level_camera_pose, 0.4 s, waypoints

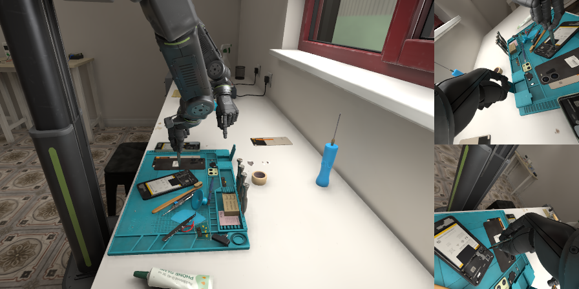R -106 332 627, 1 100 4, -59 -3 80, 2, tips 12 31 105, 20 46 105, 5 47 106, -8 34 52, -18 34 47. L 26 338 781, -6 100 -1, -38 -1 92, 0, tips 28 -65 79, 24 -89 104, 5 -33 54, -8 -32 49, -18 -31 46. Base. Camera 1180, 1 45 89, 100 -2 0
R474583407501600504441497580002t500500500i500500500m500500500r500500500l500500500 L506585445494600499462499592000t500500500i500500500m500500500r500500500l500500500 B500500500

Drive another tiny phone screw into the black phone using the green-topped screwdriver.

R473583406502600503487497599000t501506498i500498499m500497499 Li500497498
